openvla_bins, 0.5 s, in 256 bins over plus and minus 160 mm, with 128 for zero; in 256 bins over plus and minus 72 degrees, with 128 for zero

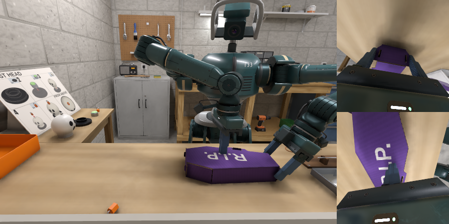R 173 119 541, -1 95 31, -8 -31 95, 0. L 313 162 519, -51 81 30, -7 31 -95, 85. Base. Camera 341, 2 -95 -31

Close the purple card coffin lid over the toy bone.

116 81 115 128 128 128 93 128 128 128 128 129 128 255 128 128 128
